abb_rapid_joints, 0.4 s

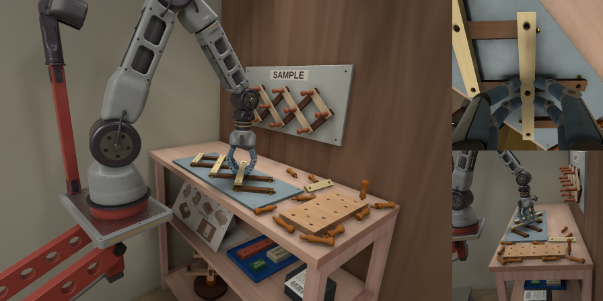R joints 18 18 128 0 35 36, 688 -126 49, -1 0 -100, 60 -80 0, 18, tips 18 -17 146, 18 17 146, -18 17 146, -18 -17 145. Torso joints 375. Base. Camera 18 -700 371, 69 67 -28, 70 -71 2
MoveAbsJ [17.6,17.8,127.6,-0.5,34.8,35.9], vmax, fine, tool0;
g_MoveTo 18.3;
Set_thumb [18.5,-16.9,145.9];
Set_index [18.4,17.4,145.8];
Set_middle [-18.4,17.0,145.7];
Set_ring [-18.4,-17.4,145.4];
Set_torso [375.1];
Set_base [0.0,0.0,0.0];

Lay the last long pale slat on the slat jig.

MoveAbsJ [17.5,18.7,128.3,-0.4,32.7,35.6], vmax, fine, tool0;
g_MoveTo 3.3;
Set_thumb [18.5,-2.8,140.0];
Set_index [18.4,-3.1,137.3];
Set_middle [-18.4,-3.0,137.6];
Set_ring [-18.4,2.2,137.4];
Set_base [-0.3,0.1,0.0];
